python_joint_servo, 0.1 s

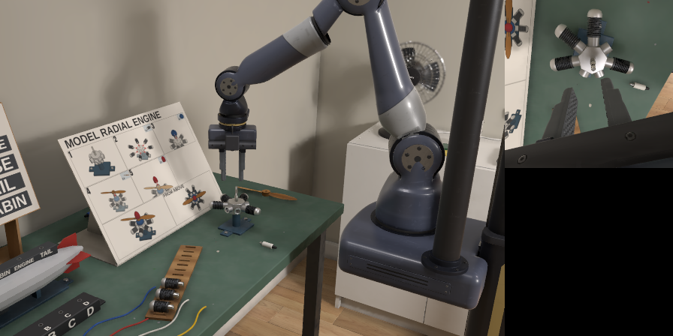R joints -19 29 94 0 57 78, 452 138 148, 0 0 -100, -85 -53 0, 31. Torso joints 542. Base. Camera -212 1162 625, 48 -80 -35, -86 -52 2
arm.servo_j([-0.339, 0.503, 1.645, -0.004, 0.990, 1.353])
arm.gripper.move(0.031)
torso.move(0.542)
base.move(0.000, 0.000, 0.000)

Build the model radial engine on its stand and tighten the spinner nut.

arm.servo_j([-0.477, 0.538, 1.576, 0.004, 1.028, 1.217])
base.move(0.000, 0.000, -0.001)
